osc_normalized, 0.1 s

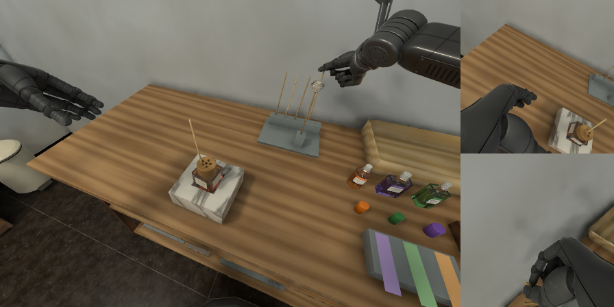R 714 -352 233, 71 44 -55, 31 -90 -32, 0, tips 18 26 125, 20 38 113, 5 34 93, -10 40 66, -21 40 59. L 467 237 269, -13 -75 -64, -92 -15 36, 96, tips 15 12 123, 21 -106 124, 4 -106 125, -13 -107 122, -28 -104 102. Base. Head -4 36. Camera 168 -6 456, 69 -6 -72, -8 -100 1

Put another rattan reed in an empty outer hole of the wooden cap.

[0.000, 0.000, 0.000, 0.000, 0.000, 0.000, 1.00, 0.000, 0.000, 0.000, 0.000, 0.000, 0.000, 0.000, 0.000, 0.000, 0.000, 0.000, 0.000, 0.000, 0.000, 0.000, 0.000, 0.000, 0.000, 0.000, 0.000, 0.000, -1.00, 0.000, 0.000, 0.000, 0.000, 0.000, 0.000, 0.000, 0.000, 0.000, 0.000, 0.000, 0.000, 0.000, 0.000, 0.000, 0.000, 0.000, 0.000, 0.000, 0.000]
